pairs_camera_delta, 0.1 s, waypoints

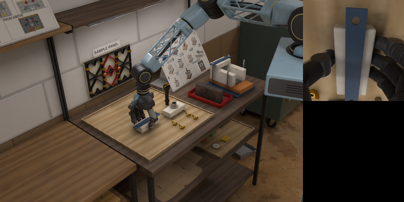R -31 111 1794, 6 86 51, -71 -32 62, 50, tips 0 -38 175, 30 35 178, 0 35 178, -30 36 178. Base. Camera 1052, -5 -86 -51

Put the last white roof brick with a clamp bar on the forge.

position x=+45 y=-61 z=+4 grip=-15 thumb thumb_x=+0 thumb_y=+26 thumb_z=-8 index index_x=+0 index_y=-15 index_z=-3 middle middle_x=+0 middle_y=-16 middle_z=-3 ring ring_x=+0 ring_y=-14 ring_z=-4 | base forward=-1 left=+0 turn_left=+0.0
